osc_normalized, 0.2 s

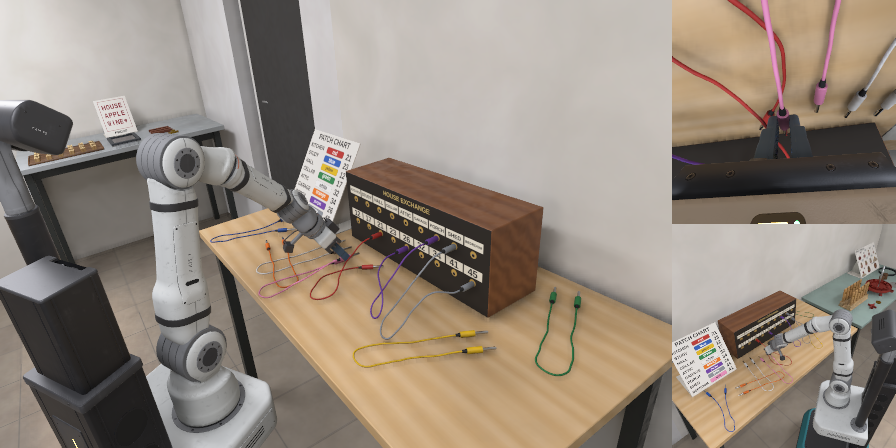R 531 -116 53, 46 -34 -82, 59 81 0, 12. Base. Camera -424 -698 682, 77 48 -43, 48 -87 -11

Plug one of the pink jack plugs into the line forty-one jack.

[0.000, 0.000, 0.034, 0.000, 0.000, 0.000, 1.00, 0.000, 0.000, 0.000]
